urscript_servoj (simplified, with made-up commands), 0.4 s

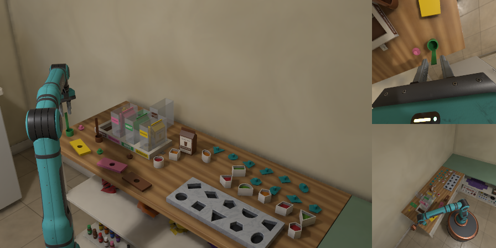R joints -69 7 90 0 83 -31, 297 627 128, 0 0 -100, -99 -17 0, 30. Base. Camera -104 -1220 1103, 45 74 -50, 86 -51 2
servoj([-1.2101, 0.1221, 1.5673, 0.0017, 1.4521, -0.5340])
rq_move(185)
set_base([0.000, 0.000, 0.0000])

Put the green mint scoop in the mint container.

servoj([-1.2098, 0.1219, 1.5682, 0.0037, 1.4498, -0.5267])
rq_move(206)
set_base([0.000, 0.000, 0.0002])
